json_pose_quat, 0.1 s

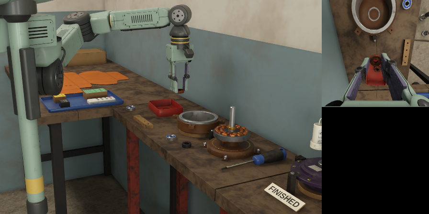R 710 -101 924, 0 -1 -100, -92 40 0, 30. Base. Camera -400 -1068 1282, 69 66 -28, 69 -72 0
{"arm": {"position": [0.710, -0.101, 0.924], "rotation": [0.001, 0.546, -0.837, 0.003], "gripper": 0.030}, "base": [0.000, 0.000, 0.000]}

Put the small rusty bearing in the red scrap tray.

{"arm": {"position": [0.729, -0.051, 0.925], "rotation": [0.002, 0.532, -0.847, -0.001], "gripper": 0.000}}
